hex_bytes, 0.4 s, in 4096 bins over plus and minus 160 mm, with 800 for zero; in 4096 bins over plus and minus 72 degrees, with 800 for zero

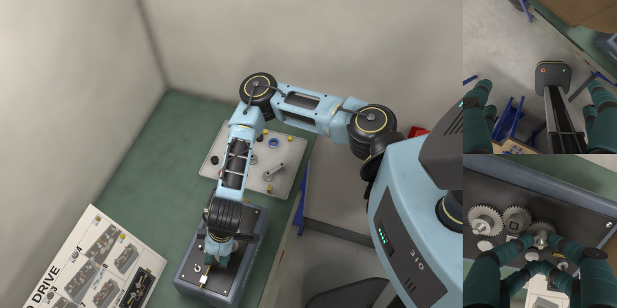R -139 991 388, -22 98 1, -6 0 -100, 13, tips 19 -14 131, 19 15 131, -19 6 128, -19 -6 128. L 28 761 54, 0 100 0, -26 0 97, 112, tips 19 66 131, 19 -66 131, -19 -66 131, -19 66 131. Base. Camera 1978, -8 82 57, 100 10 0

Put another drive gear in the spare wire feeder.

7E57FA7B9800800800D3C7FF7AB80F80088081D80085881980079F819800800800800800800000800800800800800800800800800800800800800800800
